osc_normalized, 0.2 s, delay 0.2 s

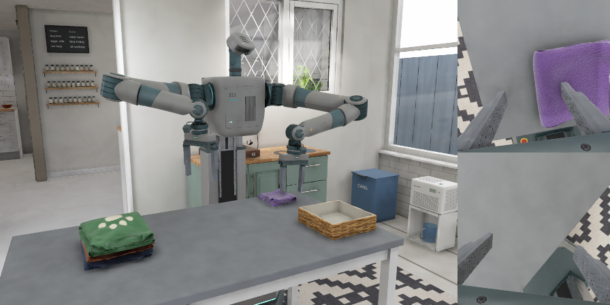R 430 -345 162, 0 0 -100, -89 -45 0, 128. L 437 82 41, 0 -7 -100, -3 -100 7, 85. Base. Camera 1744 -845 517, -89 42 -19, 43 90 -1

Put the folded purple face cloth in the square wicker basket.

[0.000, 0.000, 0.000, 0.000, 0.000, 0.000, -1.00, 0.000, -0.001, -0.007, 0.000, 0.000, 0.000, -0.33, 0.000, 0.000, 0.000]
